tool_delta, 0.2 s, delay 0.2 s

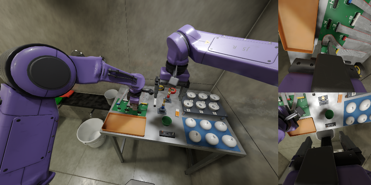R 125 296 307, 0 100 0, 99 0 -15, 94. L -24 489 405, -3 100 7, 12 -7 99, 24. Camera 557, 0 67 74, 100 0 0

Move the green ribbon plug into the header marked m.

R500500500 L491501500500495559476
